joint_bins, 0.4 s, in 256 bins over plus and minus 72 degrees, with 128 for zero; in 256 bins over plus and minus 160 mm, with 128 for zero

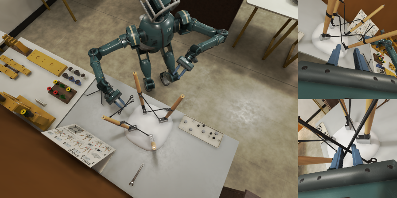R joints 62 85 -57 90 -61 43 -20, 551 -446 942, 75 41 -51, 33 -91 -25, 22. L joints 94 38 -76 110 -101 38 50, 504 -34 1054, 46 -80 -37, -67 -59 45, 34. Torso joints 259. Base. Camera 1018 -348 2003, -40 8 -91, 32 95 -6

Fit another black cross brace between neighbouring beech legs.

126 118 129 119 175 115 57 0 128 128 128 128 128 128 128 79 128 128 128 128
